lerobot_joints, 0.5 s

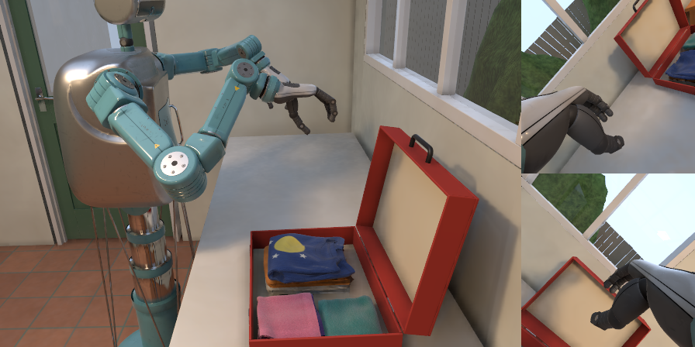R joints 50 48 -29 126 28 -83 45, 533 -256 453, 47 0 -88, 88 0 47, 51, tips 15 14 124, 21 80 125, 4 80 126. L joints 84 55 -70 118 66 -77 44, 480 199 394, 0 0 -100, -95 31 0, 41, tips 15 -19 124, 21 -75 125, 4 -75 125. Torso joints 423. Base. Camera 340 -1284 749, 4 92 -38, 100 -6 -5
{"right_j1.pos": 50.4, "right_j2.pos": 48.1, "right_j3.pos": -29.4, "right_j4.pos": 126.3, "right_j5.pos": 28.4, "right_j6.pos": -83.3, "right_j7.pos": 45.1, "right_grip.pos": 53, "right_thumb_x.pos": 14.8, "right_thumb_y.pos": 13.8, "right_thumb_z.pos": 124.4, "right_index_x.pos": 21.3, "right_index_y.pos": 79.9, "right_index_z.pos": 125.5, "right_middle_x.pos": 4.0, "right_middle_y.pos": 80.4, "right_middle_z.pos": 125.7, "left_j1.pos": 84.3, "left_j2.pos": 54.9, "left_j3.pos": -70.0, "left_j4.pos": 117.6, "left_j5.pos": 66.3, "left_j6.pos": -76.6, "left_j7.pos": 43.8, "left_grip.pos": 43, "left_thumb_x.pos": 15.1, "left_thumb_y.pos": -18.8, "left_thumb_z.pos": 124.1, "left_index_x.pos": 21.0, "left_index_y.pos": -75.3, "left_index_z.pos": 125.2, "left_middle_x.pos": 3.7, "left_middle_y.pos": -74.9, "left_middle_z.pos": 125.2, "t1.pos": 422.6, "forward.pos": 0.0, "left.pos": 0.0, "turn_left.pos": 0.0}

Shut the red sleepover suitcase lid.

{"right_j1.pos": 46.6, "right_j2.pos": 45.3, "right_j3.pos": -27.0, "right_j4.pos": 125.0, "right_j5.pos": 26.1, "right_j6.pos": -82.9, "right_j7.pos": 42.3, "right_grip.pos": 54, "right_thumb_x.pos": 15.0, "right_thumb_y.pos": 14.4, "right_thumb_z.pos": 124.4, "right_index_x.pos": 21.3, "right_index_y.pos": 80.1, "right_index_z.pos": 125.5, "right_middle_x.pos": 4.0, "right_middle_y.pos": 79.8, "right_middle_z.pos": 125.6, "left_j1.pos": 76.7, "left_j2.pos": 52.8, "left_j3.pos": -63.6, "left_j4.pos": 116.1, "left_j5.pos": 63.3, "left_j6.pos": -78.9, "left_j7.pos": 41.5, "left_grip.pos": 43, "left_thumb_x.pos": 15.3, "left_thumb_y.pos": -19.2, "left_thumb_z.pos": 124.1, "left_index_x.pos": 21.0, "left_index_y.pos": -75.4, "left_index_z.pos": 125.2, "left_middle_x.pos": 3.7, "left_middle_y.pos": -75.0, "left_middle_z.pos": 125.1, "t1.pos": 460.8, "forward.pos": 0.1, "left.pos": 0.0, "turn_left.pos": 0.0}
